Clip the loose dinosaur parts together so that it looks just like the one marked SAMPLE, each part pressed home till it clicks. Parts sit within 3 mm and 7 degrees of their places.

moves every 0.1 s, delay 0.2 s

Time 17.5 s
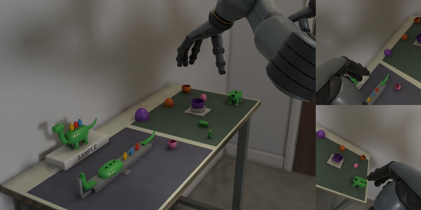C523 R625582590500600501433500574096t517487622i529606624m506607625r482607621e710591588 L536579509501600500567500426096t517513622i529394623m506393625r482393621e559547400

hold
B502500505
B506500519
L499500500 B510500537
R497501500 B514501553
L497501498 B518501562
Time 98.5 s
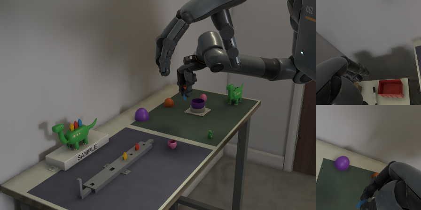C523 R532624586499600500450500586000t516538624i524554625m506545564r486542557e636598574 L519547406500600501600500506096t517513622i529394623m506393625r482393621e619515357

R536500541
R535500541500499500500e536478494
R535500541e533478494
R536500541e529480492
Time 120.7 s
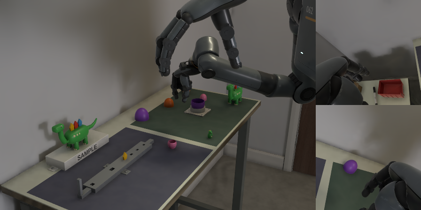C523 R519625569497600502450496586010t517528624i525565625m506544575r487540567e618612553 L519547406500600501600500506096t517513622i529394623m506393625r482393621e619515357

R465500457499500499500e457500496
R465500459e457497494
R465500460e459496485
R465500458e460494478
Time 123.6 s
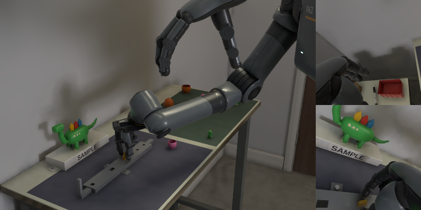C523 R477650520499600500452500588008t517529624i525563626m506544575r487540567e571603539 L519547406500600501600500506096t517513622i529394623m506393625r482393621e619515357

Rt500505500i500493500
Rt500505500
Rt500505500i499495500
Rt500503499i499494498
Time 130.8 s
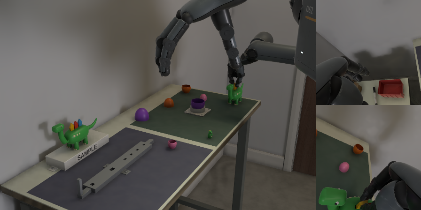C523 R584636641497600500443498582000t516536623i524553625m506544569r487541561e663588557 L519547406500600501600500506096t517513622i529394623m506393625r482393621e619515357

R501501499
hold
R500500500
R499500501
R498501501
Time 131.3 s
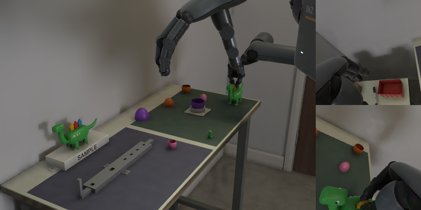C523 R584637641497600500443498582000t516536623i524553625m506544569r487541561e663588556 L519547406500600501600500506096t517513622i529394623m506393625r482393621e619515357

R499501501
R501501500
hold
R501501499
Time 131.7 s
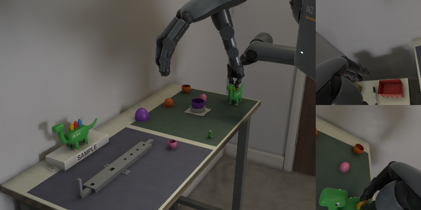C523 R584637642497600500443498582000t516536623i524553625m506544569r487541561e663589557 L519547406500600501600500506096t517513622i529394623m506393625r482393621e619515357

R500502500
R500503500t502505499
hold
hold
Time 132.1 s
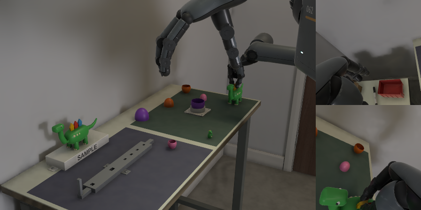C523 R584638641497600500443498582000t516536623i524553625m506544569r487541561e663589556 L519547406500600501600500506096t517513622i529394623m506393625r482393621e619515357

hold
Rt501503499i500497499
Rt499500500i500499500
Rt500499500i500501500
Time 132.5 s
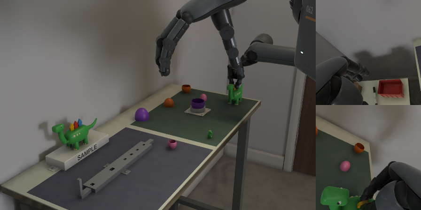C523 R584638641497600500443498582000t516536623i524553625m506544569r487541561e663589556 L519547406500600501600500506096t517513622i529394623m506393625r482393621e619515357

Rt500498500i500501500
Rt500497500i500502500
Rt500497500i500503500
Rt501492500i501510499m500500502r500500502
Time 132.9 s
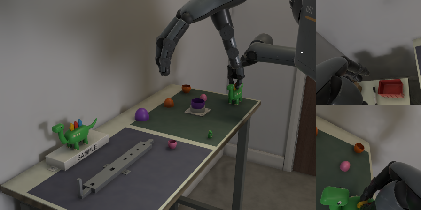C523 R584638641497600500443498582000t516534624i524554626m506544569r487541561e663589556 L519547406500600501600500506096t517513622i529394623m506393625r482393621e619515357

Rt501495500m500500504r500499504
Rt501497500m500500505r500499504
Rr500500504
R500496500t500501500m500500502r500500502
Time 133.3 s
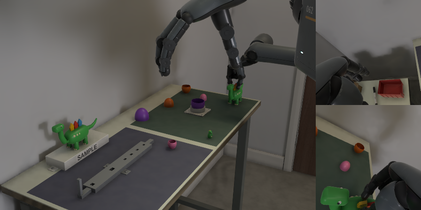C523 R584638641497600500443498582009t517528624i525563625m506544571r487540564e663589556 L519547406500600501600500506096t517513622i529394623m506393625r482393621e619515357

R500489500m500500501
R498483502500498500500m500500501
R496481504500496500500
R493486506499494499500
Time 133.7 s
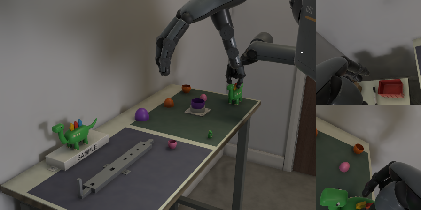C523 R584635641497600500443498582009t517528624i525564625m506543574r487540566e664587557 L519547406500600501600500506096t517513622i529394623m506393625r482393621e619515357

R492494508498492499500
R493500507499493499500
hold
hold
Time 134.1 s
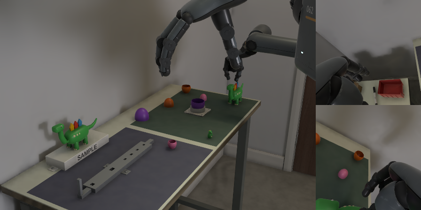C523 R581630644498600499435500576009t517529624i525564625m506544575r487540566e664584564 L519547406500600501600500506096t517513622i529394623m506393625r482393621e619515357

hold
hold
hold
R500504500
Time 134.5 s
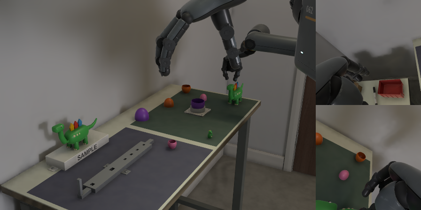C523 R580630644498600499433500575009t517529624i525564625m506544575r487540566e664584565 L519547406500600501600500506096t517513622i529394623m506393625r482393621e619515357

R499509500
R499510500500500501500
R500509500
R500511499
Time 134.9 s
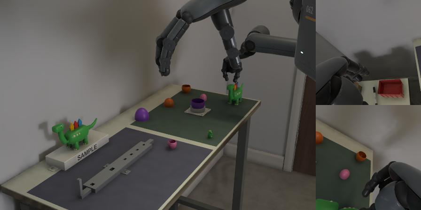C523 R580633644498600499434500575009t517529624i525564625m506544575r487540566e663585564 L519547406500600501600500506096t517513622i529394623m506393625r482393621e619515357

R500517499
Rt500498501
hold
R500509502t501496501
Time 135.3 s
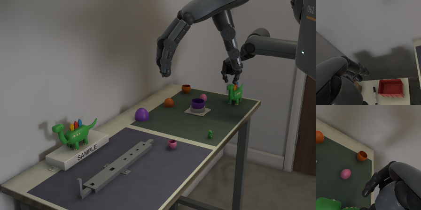C523 R580633644497600500433499575007t516531623i525564625m506544575r487540566e663585564 L519547405500600501600500506096t517513622i529394623m506393625r482393621e619515357

R501501502
R500494502t502496501
R500488501t501497501
R500489499t500500501
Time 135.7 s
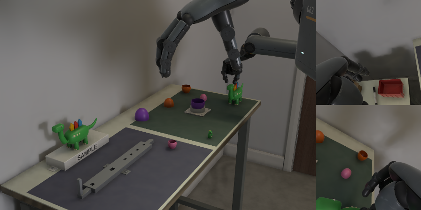C523 R580633644498600498434500575009t517529623i525564625m506544575r487540566e663585564 L519547406500600501600500506096t517513622i529394623m506393625r482393621e619515357

R501496499500500500500t500501500
hold
hold
hold
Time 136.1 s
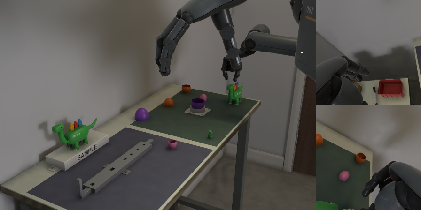C523 R580630644498600499433500575010t517528624i525564625m506544575r487540566e664584565 L519547406500600501600500506096t517513622i529394623m506393625r482393621e619515357

R500500500
R502500503
R507500511
R507503513
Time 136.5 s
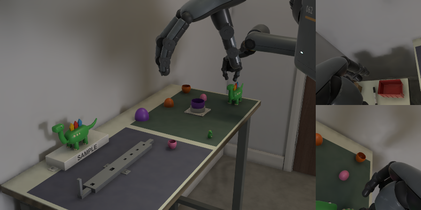C523 R580630645498600498433500575009t517528624i525564625m506544575r487540566e664584565 L519547406500600501600500506096t517513622i529394623m506393625r482393621e619515357

R504506508
R501508502
R500509499
R500510499
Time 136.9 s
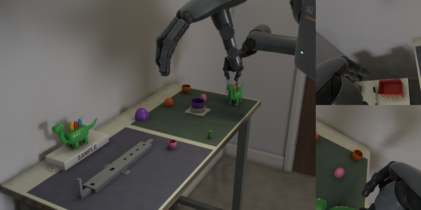C523 R582632649498600498433500575009t517528624i525564625m506544575r487540566e663583566 L519547407500600501600500506096t517513622i529394623m506393625r482393621e619515357

R500514499
R500517500t500499500
hold
R500512501
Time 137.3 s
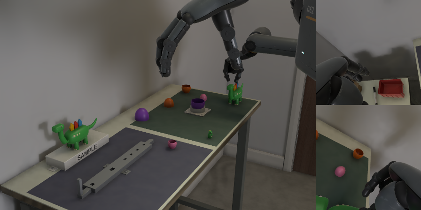C523 R582633648498600499434499575008t516529623i525564625m506544575r487540566e662584566 L519547405500600501600500506096t517513622i529394623m506393625r482393621e619515357

R500505502t500498501
R500497502500500500500t501498502
R500490501
R500488500
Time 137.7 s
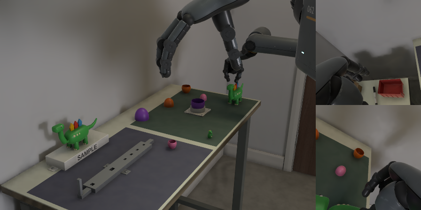C523 R582633648498600498433500575009t517529623i525564625m506544575r487540566e663584566 L519547406500600501600500506096t517513622i529394623m506393625r482393621e619515357

Rt500501500
hold
R499500500t500501499
hold
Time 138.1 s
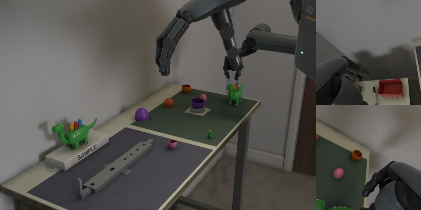C523 R583630648498600499433500575010t517528624i525564625m506544575r487540566e663583566 L519547406500600501600500506096t517513622i529394623m506393625r482393621e619515357

R500500500
hold
hold
hold
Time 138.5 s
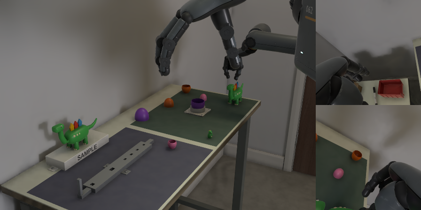C523 R582630649498600499433500575009t517529623i525564625m506544575r487540566e664583566 L519547407500600501600500506096t517513622i529394623m506393625r482393621e619515357

hold
R504502508
R507504514
R505505511
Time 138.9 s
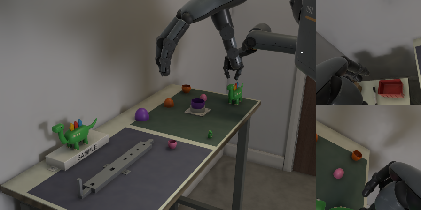C523 R583630649498600499433500575009t517529623i525564625m506544575r487540566e663582567 L519547406500600501600500506096t517513622i529394623m506393625r482393621e619515357

R501507504
R500508500
R500509499
R501512499
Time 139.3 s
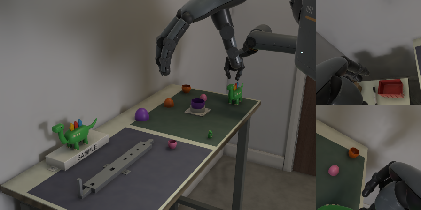C523 R584633653498600498433500575009t517529623i525564625m506544575r487540566e663583568 L519547406500600501600500506096t517513622i529394623m506393625r482393621e619515357

R501517499
R501517500t500498501
R500515501t500497502
R500509502t500495502
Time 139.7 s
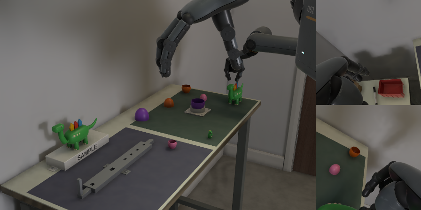C523 R584634652498600500433499575006t516531622i525564625m506544575r487540566e662583568 L519547405500600501600500506096t517513622i529394623m506393625r482393621e619515357

R500501502
R501495502t501495502
R501489501t500496501
R501490499t500499500
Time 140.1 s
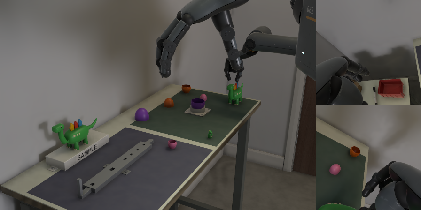C523 R584633653499600498433500575009t517529624i525564625m506544575r487540566e663583568 L519547406500600501600500506096t517513622i529394623m506393625r482393621e619515357

R500495498t500502499
hold
hold
hold
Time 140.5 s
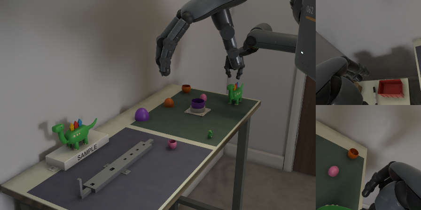C523 R584630652498600499433500575010t517527624i525564625m506544575r487540566e663582568 L519547406500600501600500506096t517513622i529394623m506393625r482393621e619515357

hold
R501488500t500493500i501506500
R502476500t500488500i501512500e501499500
R507469500e500502497
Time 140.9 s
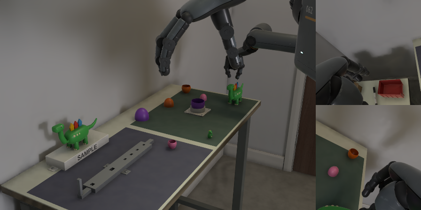C523 R584630652498600498433500575009t517528624i525564625m506544575r487540566e664581568 L519547407500600501600500506096t517513622i529394623m506393625r482393621e619515357

R511466501t500493500e500503496
R513470502e499504497
R512478501e501501498
R507488501
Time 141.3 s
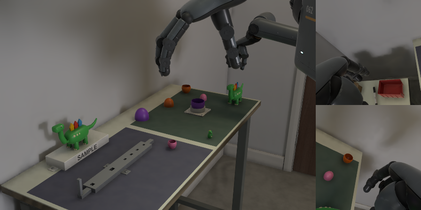C523 R588616653498600499433499574026t517517624i526576625m506544575r487540566e663582567 L519547406500600501600500506096t517513622i529394623m506393625r482393621e619515357

R502496500
hold
hold
hold
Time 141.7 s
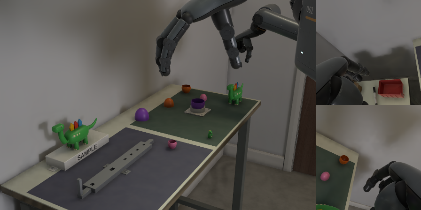C523 R590611653498600499433500574027t517516624i526576625m506544575r487540566e664582567 L519547406500600501600500506096t517513622i529394623m506393625r482393621e619515357

hold
hold
hold
hold
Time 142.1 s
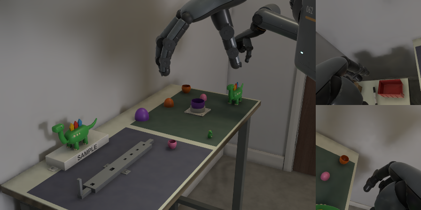C523 R590611653498600499433500574027t517516624i526576625m506544575r487540566e664582567 L519547406500600501600500506096t517513622i529394623m506393625r482393621e619515357

hold
hold
hold
hold
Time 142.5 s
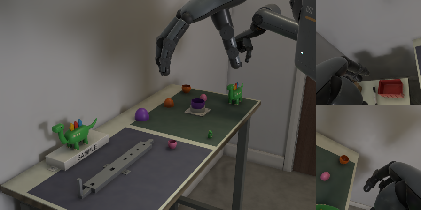C523 R590612653498600499433500574027t517516624i526576625m506544575r487540566e664582567 L519547406500600501600500506096t517513622i529394623m506393625r482393621e619515357

done
